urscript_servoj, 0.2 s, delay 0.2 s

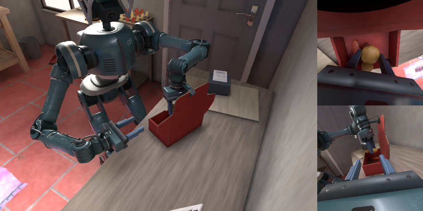R joints 32 43 -20 93 -47 73 -69, 472 -158 156, 2 100 -2, 100 -2 -1, 55. L joints 92 23 -80 93 -94 95 -130, 488 49 117, 14 -5 -99, -33 -94 1, 52. Torso joints 281. Base. Camera 947 -454 742, -57 49 -66, 64 77 2
servoj([0.5647, 0.7546, -0.3487, 1.6187, -0.8205, 1.2717, -1.2021]) # right
rq_move(128) # right
servoj([1.5985, 0.4018, -1.3967, 1.6306, -1.6463, 1.6562, -2.2617]) # left
rq_move(134) # left
set_torso([0.281])
set_base([0.000, 0.000, 0.0000])

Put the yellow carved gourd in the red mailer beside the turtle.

servoj([0.5643, 0.7547, -0.3481, 1.6180, -0.8197, 1.2725, -1.2029]) # right
servoj([1.6055, 0.2803, -1.4074, 1.5300, -1.6653, 1.6396, -2.2643]) # left
rq_move(141) # left
set_base([0.000, 0.000, 0.0002])
